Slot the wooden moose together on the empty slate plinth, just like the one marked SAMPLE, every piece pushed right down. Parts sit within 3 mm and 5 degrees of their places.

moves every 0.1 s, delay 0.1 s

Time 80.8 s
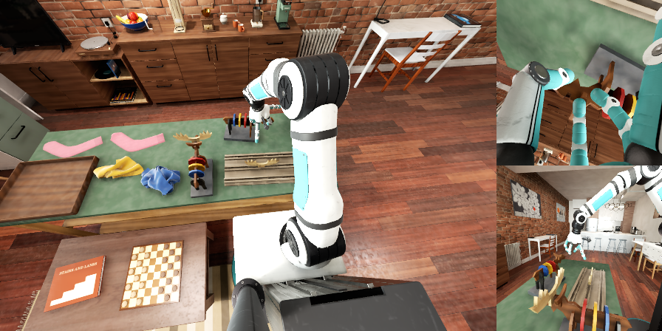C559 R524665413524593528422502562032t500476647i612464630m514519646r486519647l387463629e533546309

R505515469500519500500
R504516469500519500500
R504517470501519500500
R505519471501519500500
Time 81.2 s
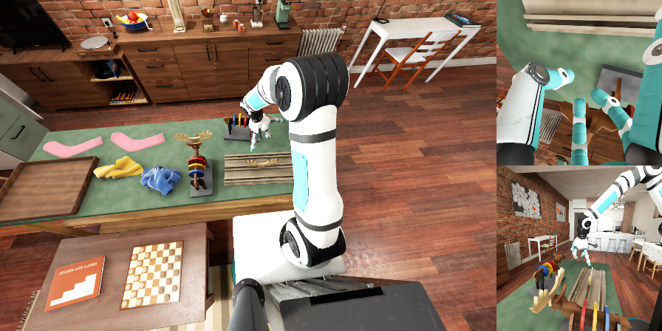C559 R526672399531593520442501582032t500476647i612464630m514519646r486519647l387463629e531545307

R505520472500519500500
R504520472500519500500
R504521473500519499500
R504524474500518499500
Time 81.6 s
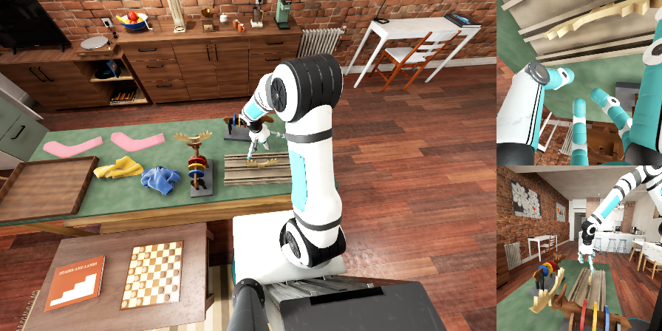C559 R527679389535593513465500594032t500476647i612464630m514519646r486519647l387463629e529547308

R504527476500517500500
R504527481500512500500
R503526487500507500500
R502520492
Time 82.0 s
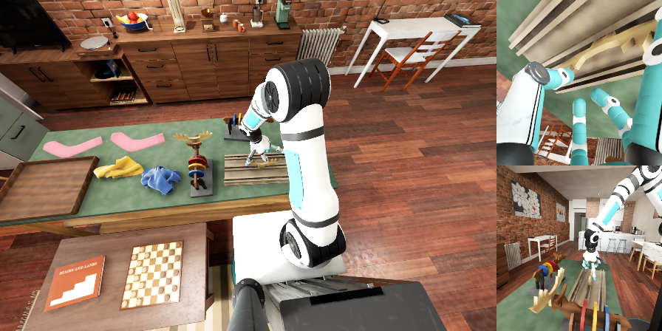C559 R529692378538592503492500600032t500476647i612464630m514519646r486519647l387463629e527551313

R501513496
R501506498
hold
hold
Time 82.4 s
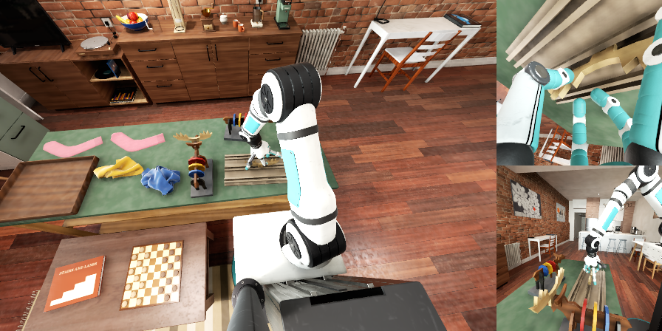C559 R529698376538592502494501600032t500476647i612464630m514519646r486519647l387463629e526554316

R501500499
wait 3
R501500499
hold
hold
R502509499t500502500i501500499m499499500r501498500
R503517499t500505500m497496500r503496500
R503521499t500505500r503496500
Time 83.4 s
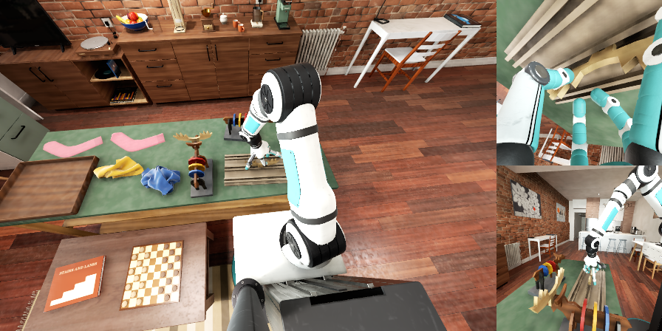C559 R529698376538593502494500600032t500476647i612464630m514519646r486519647l387463629e525555317

R502521499t500505500i502499498m497496500r503495500
R502518499t500505500m497496500r503495500
R502512498t500505500m497496500r503495500
R501506498t500505500m497496500r504495500
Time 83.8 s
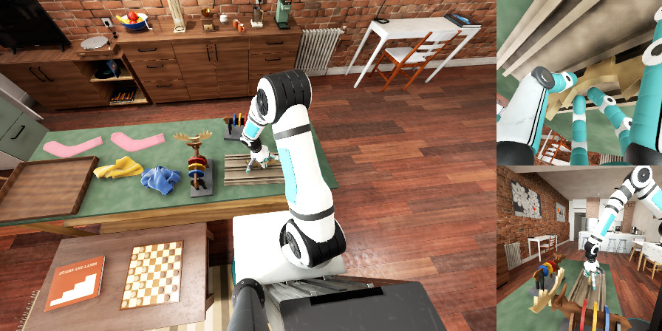C559 R529708376538592502494501600019t500482647i611464631m511515647r489514647l387463629e524560321

R501503498t500506500m497496500r504495500
Rt500506500m497496500r504495499
R501501499t500501500m497496500r501499499
Rt500506496m497495497r504494496
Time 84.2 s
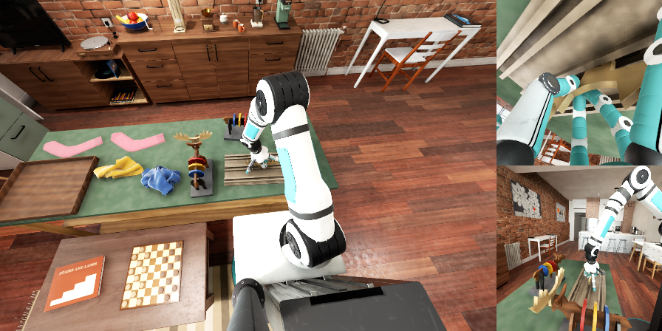C559 R529709376538592502494501600010t500488648i612464630m508511647r493510648l387463629e524561322

R501500499t500516489i498501502m492489491r509487490l505502504
R501495499t500524483i495502504m488483486r514481485l506502505
R501489499t500525482i492503507m488482485r514480484l506502505
R501478499i492502506l506502505
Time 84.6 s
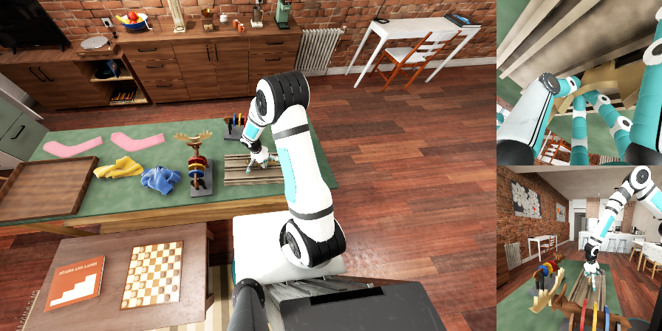C560 R529709376538593502494501600006t500489646i610464632m506510646r494509647l391465632e524561322

R501468502500499500500i495501504l506502505
R501462511500494500500i497501502l506502504
R501461520500488500500l506502504
R501466524500484500500l507502504
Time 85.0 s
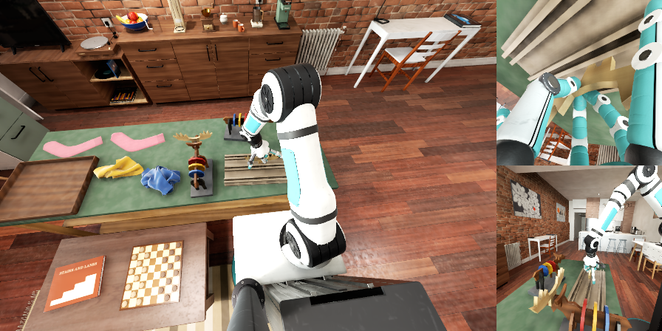C559 R529696379538593503490500600006t500489646i600467640m506509646r494509647l398467638e526553316

R501472523500482500500i498501501l507502504
R501476524500482500500i497501502l507502504
R501477525500482500500i496501502r512480485l506502503
R501479525500481500500i496501502l505502503
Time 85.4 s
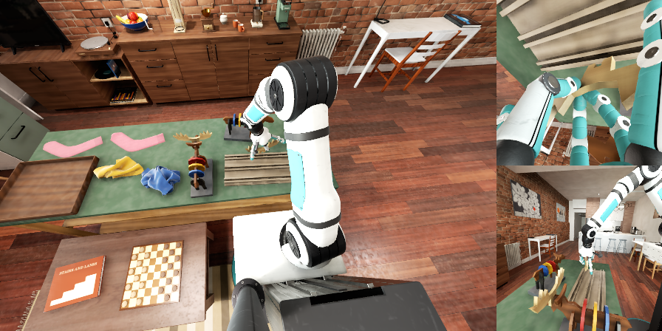C559 R529684388536593512468500595006t500489646i599468641m506509646r494509647l404469641e530548311

R501479526501481500500
R501480526501481500500i497501502
R501480527500481500500i497501502l502500501
R501481527500481500500
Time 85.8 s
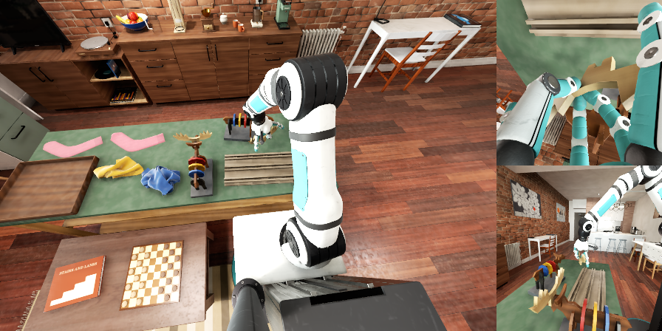C559 R529674402530593522440500580006t500489646i594469643m506509646r494509647l410471645e532546309

R501482528501481500500
R501483528501481500500i500500499
R501483529500482500500
R502484529500482500500
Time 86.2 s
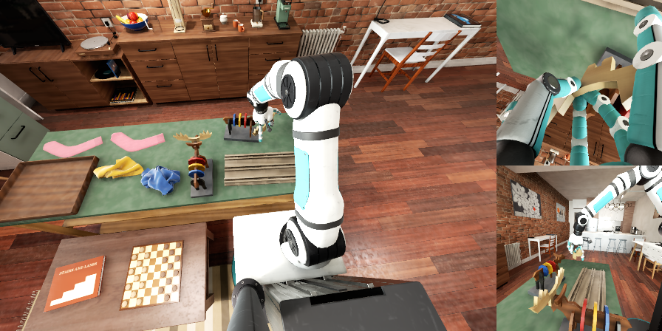C559 R528666415523593530420501559006t500489646i592470645m506509646r494509647l411471645e535546310

R501486529500481501500i497501501
R502487530501481501500
R502487531501481500500
R501491532500482500500
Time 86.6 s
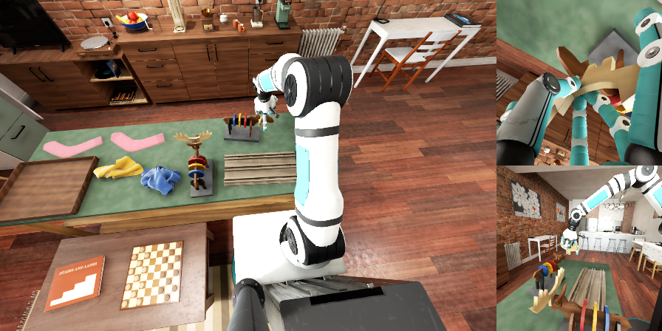C560 R528659429513593535406500535006t500489646i590471644m506509646r494509647l411471645e537549314

R501495533500483500500
R501505527501488500500
R501513519501493500500
R501514509
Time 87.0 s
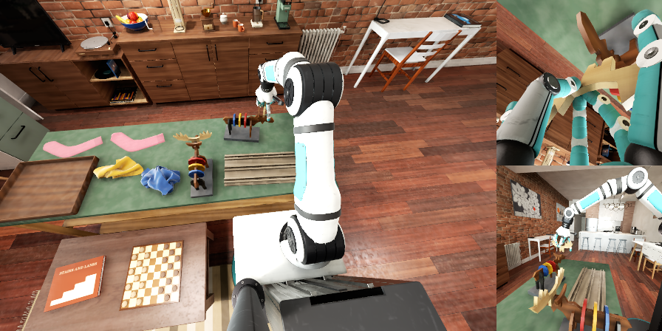C560 R528658443505593537401501512006t500489646i589471645m506509646r494509647l411471645e538556321

R501510501
R501505497
hold
hold
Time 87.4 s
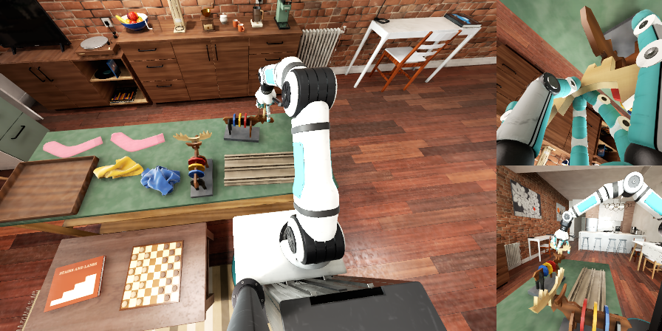C560 R528663446504593537400501510006t500489646i589471645m506509646r494509647l411471645e538560324

Rm489482485r511480485
R501500499
R501501499500499499500
R501503499501499498500
R501505498
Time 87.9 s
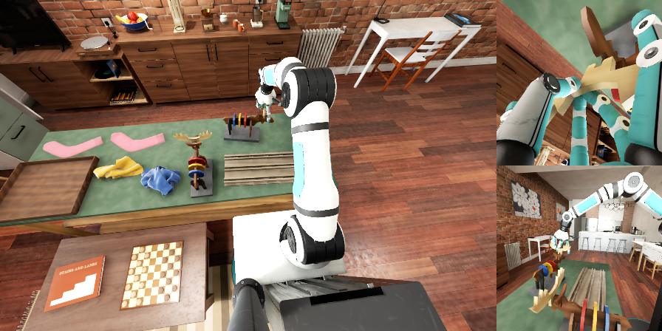C560 R528663446505593537400502509005t500489646i589471645m506509646r494509647l411471645e538560325

R501506498
R502507498
R502509498
R501511498
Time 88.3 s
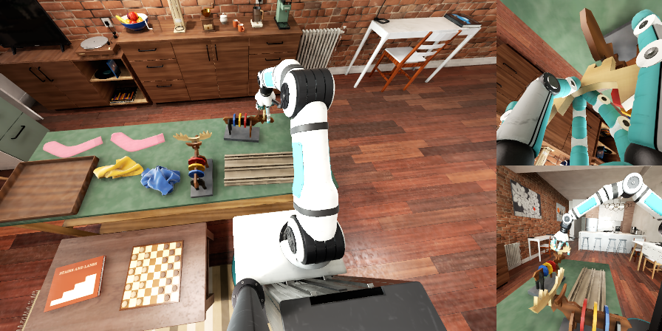C560 R528666446506592538400502509005t500489646i589471645m506509646r494509647l411471645e538561325

R501512498
R501511498
R501509498
R501505498
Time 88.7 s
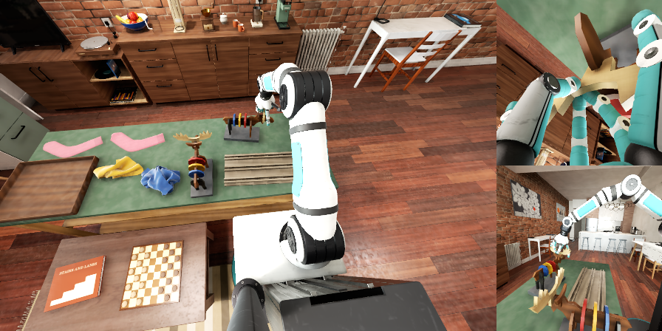C560 R528671446506592538400502509005t500489646i589471645m506509646r494509647l411471645e538563327

hold
hold
R501501498t500519488m492486490r508484490
Rt500507496m497495497r503494497
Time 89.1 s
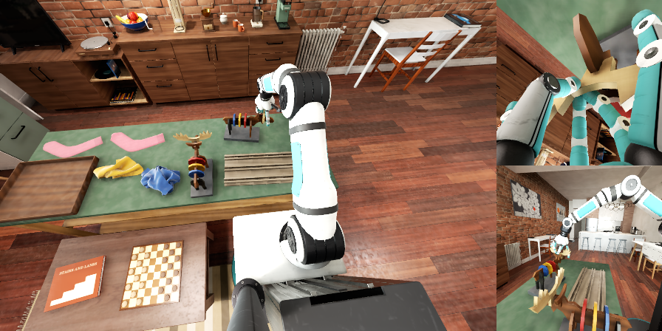C560 R528672446506592538400502509005t500489646i589471645m506509646r494509647l411471645e538563327

R501501498t500499500m500501500r500501500
R501501498
Rt500500499m500501499r500501499
Rt500500499m501500499r500500499
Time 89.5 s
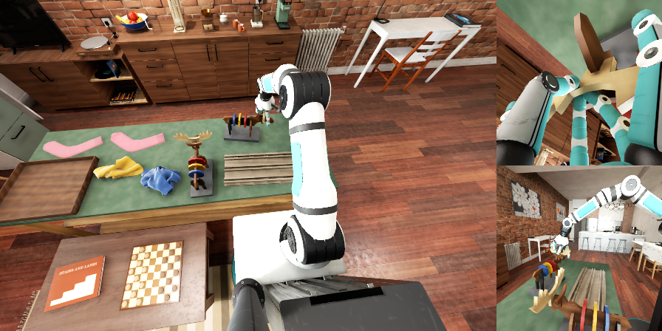C560 R528672446506592538400502509009t500487647i589471645m507511646r493510647l411471645e538563327

R502498498t500498500i502499499m502502500r498502500l498500499
R503495498t500495500i509497495m504505501r497505500l491497495
R502491498t500494500i513496492m504505501r497504500l487496492
R501487497t500496500i513496492m503503501l487496492
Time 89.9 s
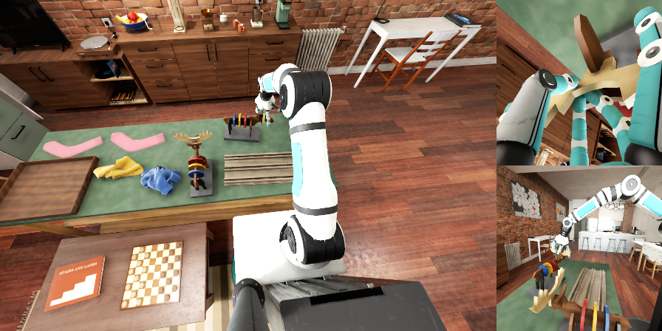C560 R529671446506592538400502509016t500483647i593470643m509513646r491513647l407470643e538563327

R501478495t500499500i515495490m501501500l487496491
R500468493l490497493
R499458489l492497494
R497454484i504499496l494498495
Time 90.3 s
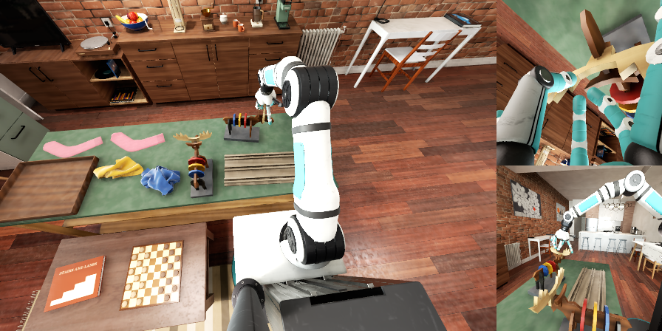C560 R528660444505592538400502509021t500481647i610464632m511515646r490515647l392465633e538558323

R491461472
R485472461
R483479457
R483483459
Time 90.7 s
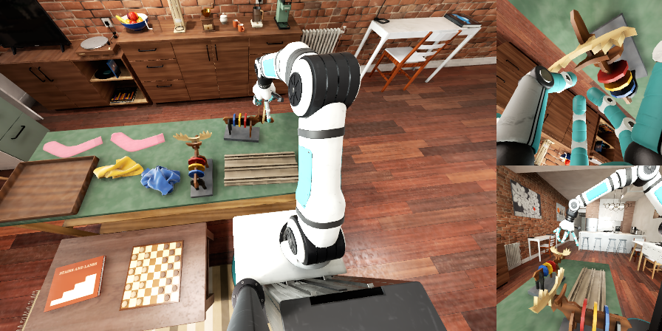C560 R523645431505592538400502509021t500481647i612464629m511515646r489515647l389464631e538547310

R487485466499500500500
R491485475
R495488484
R498491490
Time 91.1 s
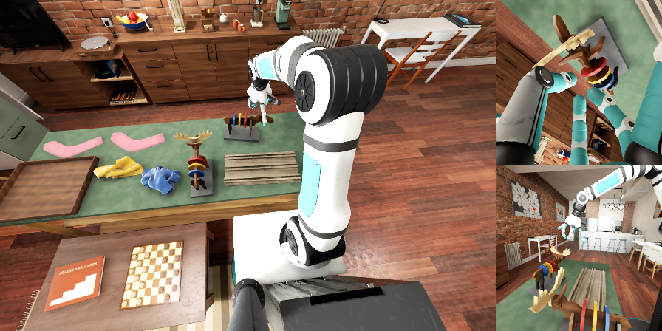C559 R517638419506592538400502509021t500481647i612464629m511515646r489515647l389464631e537539298

hold
hold
hold
hold
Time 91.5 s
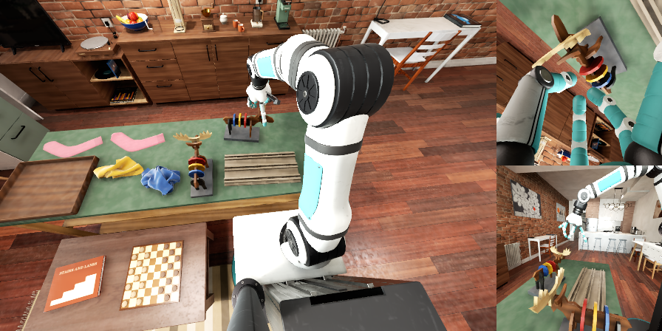C559 R517636417506592538400502509021t500481647i612464629m511515646r489515647l389464631e538538296

hold
hold
R501499498
R501499497
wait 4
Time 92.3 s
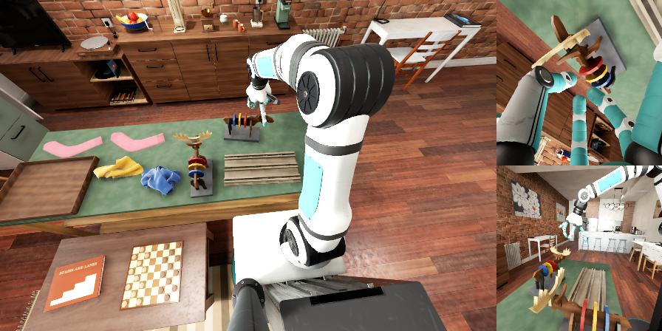C559 R517636417506592538400502509021t500481647i612464629m511515646r489515647l389464631e538538296

hold
hold
hold
hold
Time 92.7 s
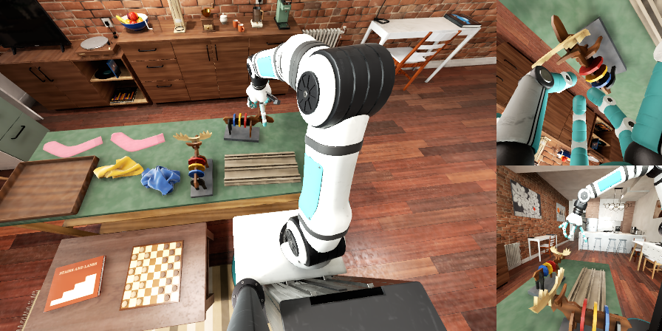C559 R517636417506592538400502509021t500481647i612464629m511515646r489515647l389464631e538538296

hold
hold
hold
hold
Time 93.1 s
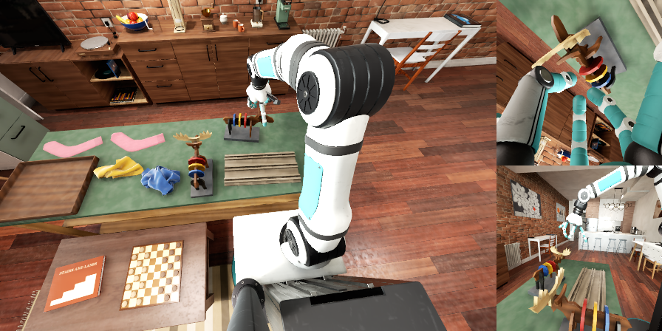C559 R517636417506592538400502509021t500481647i612464629m511515646r489515647l389464631e538538296

done
